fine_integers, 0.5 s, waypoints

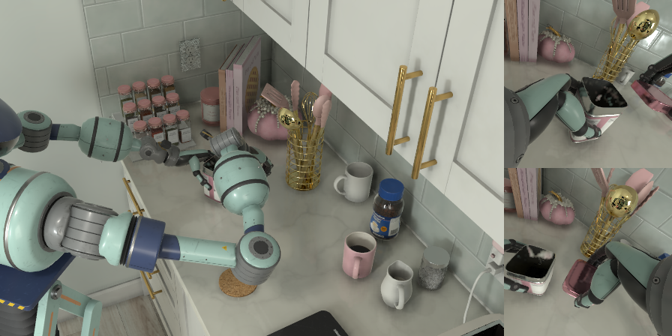R 548 -382 138, 8 14 -99, 88 -48 0, 75, tips 15 3 125, 20 93 126, 4 93 125, -13 91 121. L 603 -270 58, -24 -78 -57, -95 31 -1, 67, tips 15 -6 125, 21 -88 125, 4 -88 125, -13 -88 122. Camera -690 -847 1197, 74 27 -61, 34 -94 0
54842,-38179,13785,-26247,-15552,-2111,7513,1471,260,12476,2045,9257,12579,359,9287,12543,-1292,9055,12137,60313,-27026,5810,13306,-18426,7131,6746,1517,-579,12455,2072,-8808,12549,432,-8844,12524,-1264,-8760,12181

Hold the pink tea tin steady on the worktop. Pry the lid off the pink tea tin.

52751,-40915,5695,-26051,-15637,-2243,6040,1567,4759,11680,2006,6680,12476,397,7940,12429,-1264,8535,12149,59963,-26256,5559,14305,-17845,7459,5233,1513,-2576,12352,2109,-7603,12543,408,-8251,12535,-1263,-8460,12181
